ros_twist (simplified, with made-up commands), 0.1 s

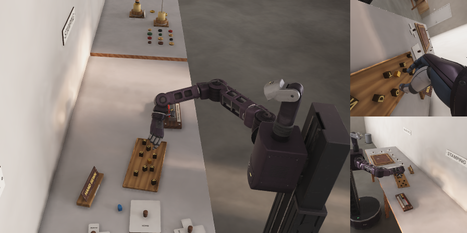R 521 -223 865, 33 13 -94, -32 95 2, 21, tips 13 16 105, 13 63 105, 6 37 62, -8 34 55, -18 33 50. Base. Camera 427 1104 1983, 1 -81 -58, -99 -7 9

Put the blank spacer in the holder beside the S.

twist: {linear: {x: 0.017, y: 0.078, z: -0.088}, angular: {x: 0.03, y: -0.03, z: 0.48}}
gripper: {position: 0.021}
thumb: {thumb_x: 0.000, thumb_y: 0.000, thumb_z: 0.000}
index: {index_x: 0.000, index_y: 0.000, index_z: 0.000}
middle: {middle_x: 0.000, middle_y: 0.000, middle_z: 0.000}
ring: {ring_x: 0.000, ring_y: 0.000, ring_z: 0.000}
little: {little_x: 0.000, little_y: 0.000, little_z: 0.000}
cmd_vel: {linear: {x: 0.000, y: 0.000}, angular: {z: 0.00}}
